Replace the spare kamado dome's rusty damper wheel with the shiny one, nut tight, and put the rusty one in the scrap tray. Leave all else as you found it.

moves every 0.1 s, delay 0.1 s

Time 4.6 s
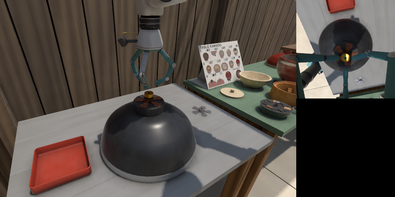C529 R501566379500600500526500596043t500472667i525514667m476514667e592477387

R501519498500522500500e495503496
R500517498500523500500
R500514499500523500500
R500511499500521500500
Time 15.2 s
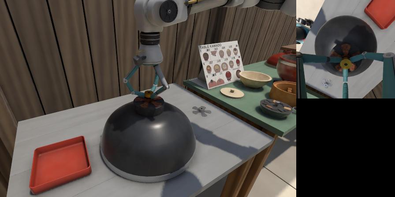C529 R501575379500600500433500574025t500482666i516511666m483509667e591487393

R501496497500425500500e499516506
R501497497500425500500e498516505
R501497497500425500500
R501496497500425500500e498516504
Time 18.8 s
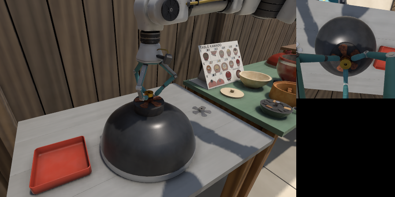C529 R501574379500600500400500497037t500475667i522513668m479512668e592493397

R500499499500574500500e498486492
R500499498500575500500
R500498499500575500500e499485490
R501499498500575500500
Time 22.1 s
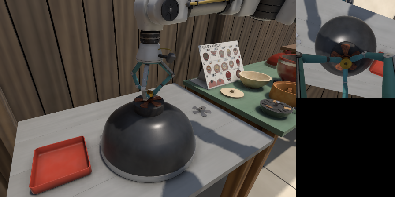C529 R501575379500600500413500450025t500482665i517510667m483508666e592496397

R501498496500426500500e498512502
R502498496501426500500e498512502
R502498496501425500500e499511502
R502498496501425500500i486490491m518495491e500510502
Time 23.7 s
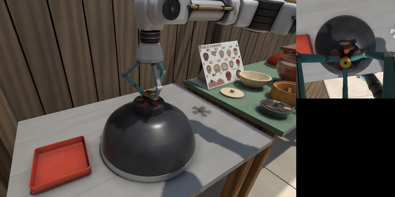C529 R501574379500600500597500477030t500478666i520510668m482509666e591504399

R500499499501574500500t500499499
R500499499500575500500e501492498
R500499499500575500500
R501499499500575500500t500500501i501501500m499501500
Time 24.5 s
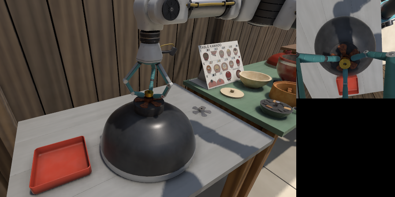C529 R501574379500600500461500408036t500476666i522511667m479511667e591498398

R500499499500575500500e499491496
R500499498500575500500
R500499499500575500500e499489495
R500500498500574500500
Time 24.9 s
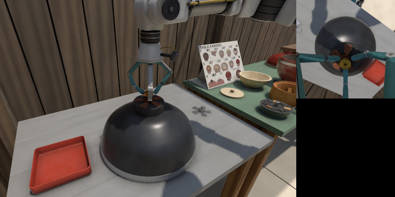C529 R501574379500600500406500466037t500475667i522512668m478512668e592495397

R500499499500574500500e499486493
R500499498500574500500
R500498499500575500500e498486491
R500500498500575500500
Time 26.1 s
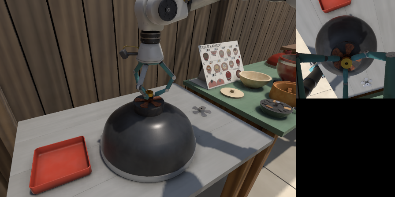C529 R501575379500600500551501586033t500477667i520511668m480511668e591479388

Rt500500499i498499499m501500500
Rt500503497i494497496m505497497
R501499498t500506496i490495494m508495495
Ri491496495m507496496
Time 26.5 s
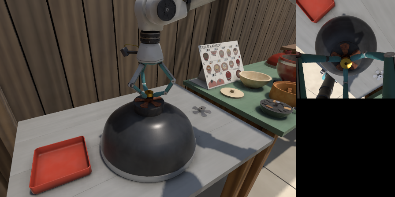C529 R501575379500600500565500576029t500479666i519510668m483510667e591479387

Rt500506497i490495495m507496496
R501498498501499500500t500508496i488494494m509494495
R501498498501483500500t500510495i485493492m511493494
R501498498501461500500t500511494i484492491m513492492e500510507
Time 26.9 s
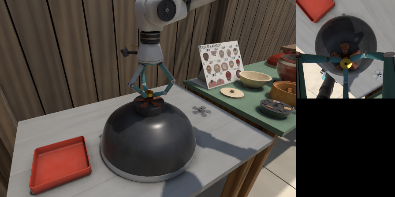C529 R501575379500600500565500576026t500481665i519509667m484510666e591479387

R501498498500441500500t500511494i483491490m514492492
R501497498500430500500e500519513
R501497498500426500500
R501497498500425500500i484490491e499519511
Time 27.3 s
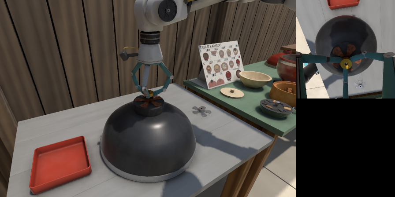C529 R501575379500600500509500600025t500482665i518510667m484509666e591483390

R500497498500425501500
R500497498500425501500e500515508
R500498497500425500500
R500497497500424500500
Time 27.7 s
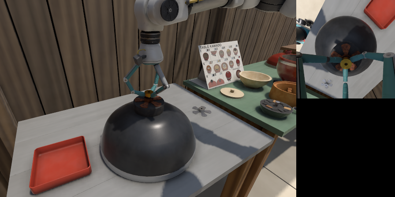C529 R501575379500600500426500567025t500482665i517511667m483509666e592489395

R500497497500424500500e499515505
R501497497500424500500i486489491m516494492
R501497497501425500500
R501498497501425500500e498514503
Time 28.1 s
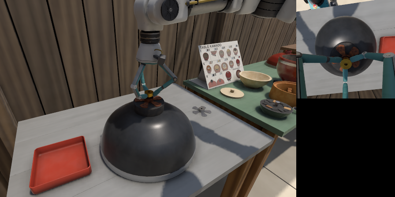C529 R501575379500600499400500501025t500482665i517510667m483509666e592493396

R500498497500425500500
R501497496500424500500e499511502
R501497496500424500500e499511502
R501497496501424500500e498510501
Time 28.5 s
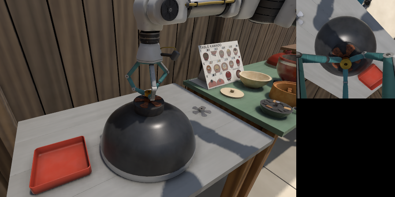C529 R501575379500600499432500427025t500482665i517510667m483509666e591497398

R501497496501424500500e498511501
R501498496500424500500e499511501
R501497497500425500500e499510501
R501497497500425501500
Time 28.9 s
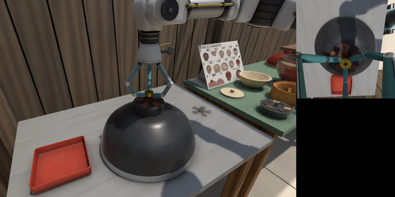C529 R501575379501600500508500400025t500481665i517509667m483509666e591500398

R502497497501425501500e499508502
R502497497501424501500
R502497497501424500500
R501497497500425500500t500511495i487492493m514496493e499508500
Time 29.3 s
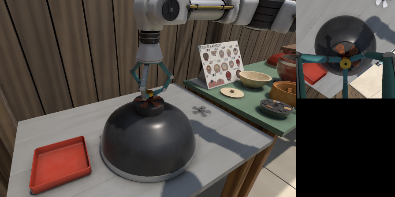C529 R501575379500600500579500439025t500481665i517509667m484508666e591503399

R501498498500440500500t500505498i494496497m507498497
R501498498500461501500t500499500i499500500m499500500
R501498498501497501500i500501500
R501498498501531500500t500499499i500501499m498501500e499497498
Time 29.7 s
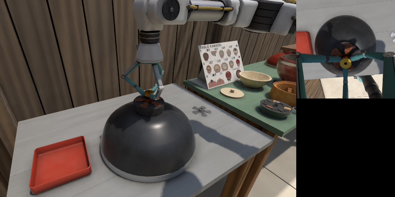C529 R501574379500600500600500494028t500479666i519509668m483509667e591505400

R500498498501556500500t500499499i501501499m498501500
R500498498500568500500t500498499i501501499m498501500e498494497
R501499499500573500500
R501499500500574500500e500493498
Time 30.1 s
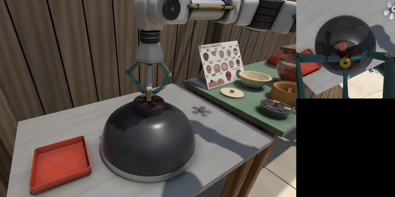C529 R501574378500600500575500434033t500476665i520510667m481510667e591503399

R500499499500575500500
R500499499500575500500e499491497
R500499498500575500500
R500499499500574500500
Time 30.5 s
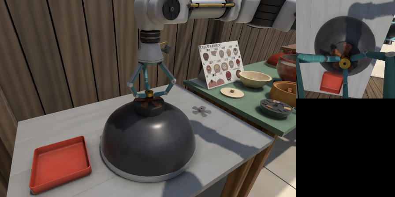C529 R501574379500600500512500401033t500476665i521511667m481510667e591501399

R500499499500574500500t500502500e499490496
R500499499500574500500
R500499499500575500500
R500499499500575500500e498490495
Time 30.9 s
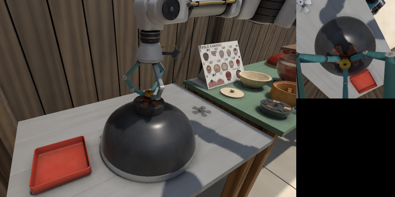C529 R501574379500600500428500431032t500478665i521511667m480511667e592497398

R501499499500575500500
R501499499500575500500
R501498498500574500500e499490495
R500499498500574500500m501499499
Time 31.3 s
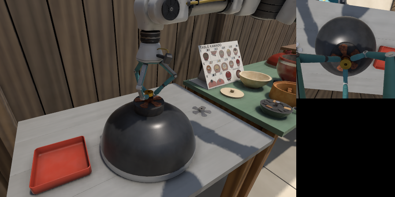C529 R501574379500600500400500507032t500478665i521511667m480511667e592493397

R500499498500574500500e498486492
R500499498500575500500
R500499498500575500500e499486491
R500498498500575500500
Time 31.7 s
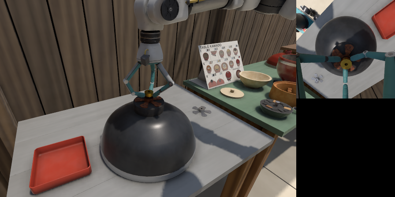C529 R501574379500600500430500571032t500478665i521511667m480510666e592490395

R500498498500575500500e497484488
R500499498500574500500
R500500499500574500500
R500499499500574500500t500498503i499501501m500501502e498484486
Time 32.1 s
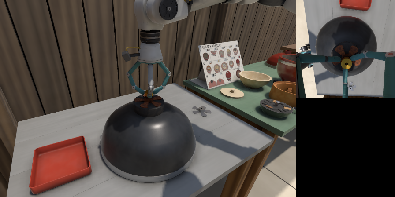C529 R501574379500600500505500600032t500478665i521511667m481510666e591484392

R501499499500560500500t500502503i496499501m503499502
R500498499501539500500t500503502i500501500m504499501
Rt500505500
R500499499501507500500t500501498i496498498m503499498
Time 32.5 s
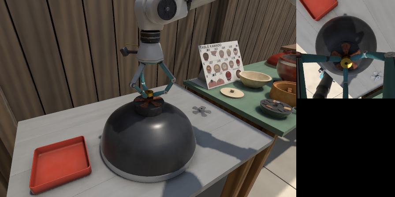C529 R501574379500600500562500578030t500480668i521511668m483510668e591480388

Rt500505496i490495496m507495496
Ri490495496m507495495
Rt500506496i490495495m508494495
Rt500508496i489494494m510494494
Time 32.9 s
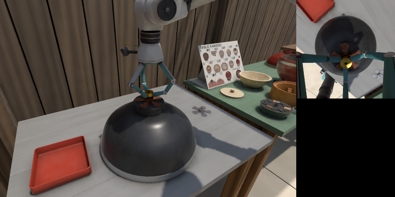C529 R501574379500600500565500576027t500480666i519510667m484509667e591479387

Ri488494494
R500498498500499500500
R500498498500484500500
R501498498500462500500
R501498498500442500500e500516512
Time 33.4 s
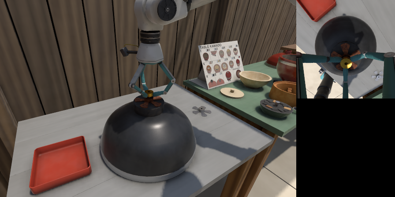C529 R501574379500600500559500581026t500481666i518511667m484509666e591479388

R501498498500432500500m511494494
R501498498500428500500t500508496i488492494m512494494e500519512
R500498498500427500500t500509495i487491492m514493492
R500498497500426500500t500511494i485489491m516492491e498517508
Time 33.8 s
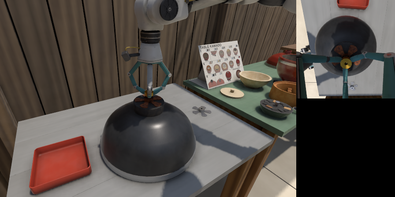C529 R501574379500600500489500599026t500481666i517511666m483509666e591484392

R500498497500426500500
R500498497500426500500
R500498497500427500500e498516505
R501498497500427500500
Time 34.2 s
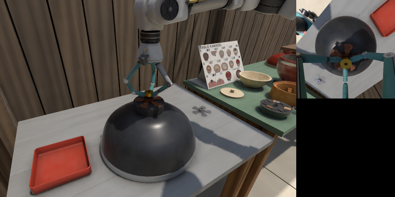C529 R501574379500600499420500560025t500482665i517511666m483509666e592490395

R501498497501427500500
R501498496501426500500e498513503
R501498496500426500500e497513502
R501498496500426500500e498512502
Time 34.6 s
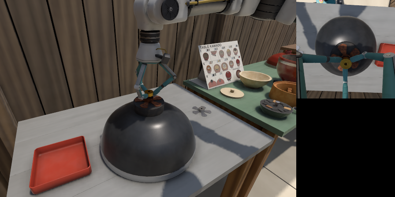C529 R501574379500600500404500473025t500482665i516511666m483508666e592495397

R501498496500426500500e498512502
R501498496500426500500e498511501
R501498496501426500500i487489491m517493491e498511501
R501497496501426500500e499510501
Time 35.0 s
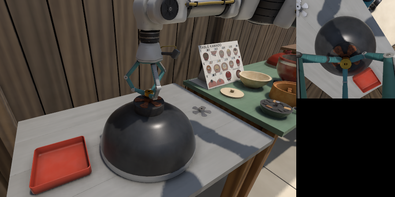C529 R501574379501600499445500417025t500481666i516510666m483508666e591498398

R502497497501426501500e498509502
R502497497500426500500
R502496497500427500500
R502496497500427500500e499509501
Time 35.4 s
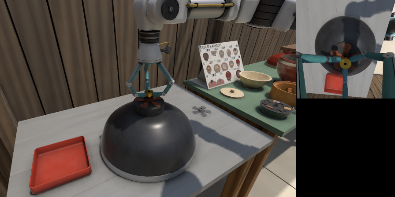C529 R501574379500600500523500403025t500481666i517510666m483508666e591501399

R502496498500427500500e500507501
R501498498500442501500e499505501
R501498498501464501500
hold
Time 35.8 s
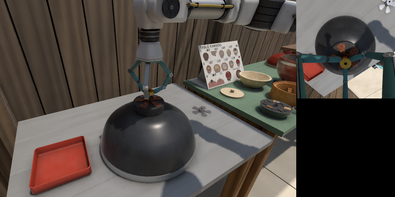C529 R501573379500600500583500444025t500481666i518509666m484508666e591503399

hold
hold
hold
R501490500500503500500
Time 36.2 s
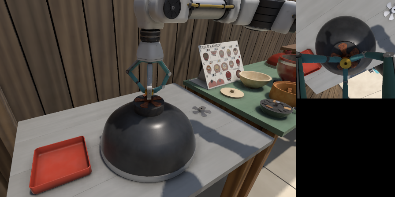C529 R501573379500600500587500451025t500481666i518509666m484508666e591503399

R503482503500506499500
R509481516500508500500
R515488531500509500500t500509496i488491492m513493493
R521502546500509500500t500507498i491493494m510495495e524501524
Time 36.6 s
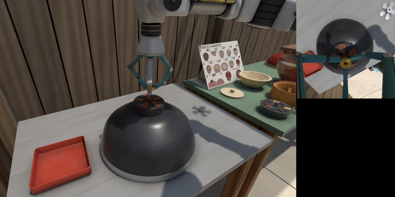C529 R503569381500600500584500446025t500481666i518509666m484508666e592501400

R525514556500510500500t500508497i488492493m511494494
R528523560500510500500t500510496i486492492m513493493
R529530561500511500500t500512494i485491491m514492492
R528534561500511500500e530520526
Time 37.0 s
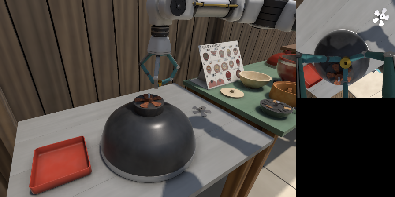C529 R512575402500600500577500436025t500480667i518508666m485508666e604504411

R527537559500511500500e526519522
R526539557501510500500
R526541555501510500500
R525544554501510500500
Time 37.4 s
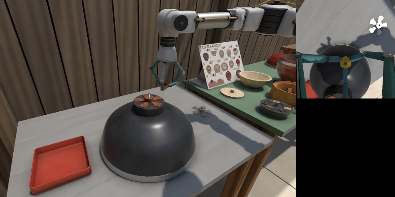C529 R520586418500600500570500428025t500480666i518508666m485508666e611509417

R524546553500510500500
R523549551500509500500
R523552547501508500500e511528506
R520556542501506500500e507529503
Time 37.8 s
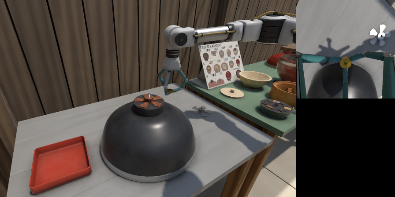C529 R528601436500600499561499421025t500480666i518508666m485508666e618517421

R517558535501504500500e502530499
R512554524e498530497
R507546514501501500500e495526495
R503532505i487492493m513492493
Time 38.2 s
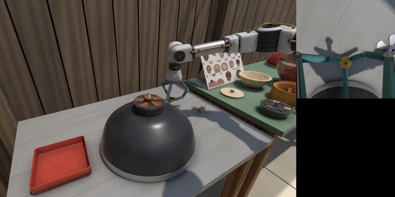C529 R533620447500600499558499418025t500480666i518508666m485508666e620527421

R501520501t500507497i492495496m508495496
Rt500502499i497498499m503498499
Rt500499500i500500501m500501500
Rt500499500i501500500m499501500
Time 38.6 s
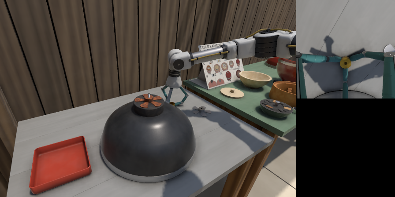C529 R533627448500600500558500418027t500480667i519509666m484508667e619531420

Rt500498500m499501500
Rt500498500i501501499m499501500
Rt500497500i502501500m498501500
Ri502501500
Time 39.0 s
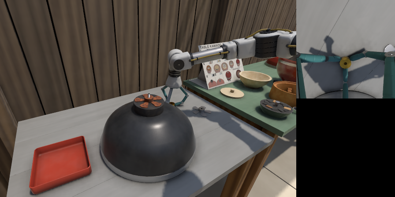C529 R533627448500600500558500418031t500477667i520510666m482510667e619531420

Rt500499500i501501500m497502500
Ri500501500
Ri500501501
Ri500501501
Rt500500501i500501501m499501501
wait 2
R500489499t500496500i503502500m497502500
R500478498
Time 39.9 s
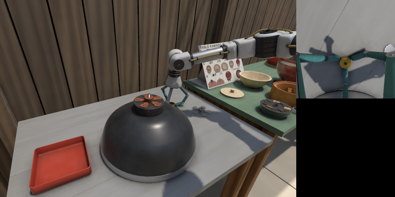C529 R533627448500600500558500418037t500475668i522512667m478512668e619531420

R498461494t500497500
R495449487
R491440477e499470502
R487437468e495468499
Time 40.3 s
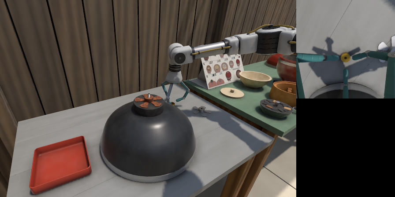C529 R533618447500600500558500418044t500471668i525514667m475514668e620527422

R483438459e490468496
R480441453499500500500e486471493
R478445449e482473490
R476448446e479475487
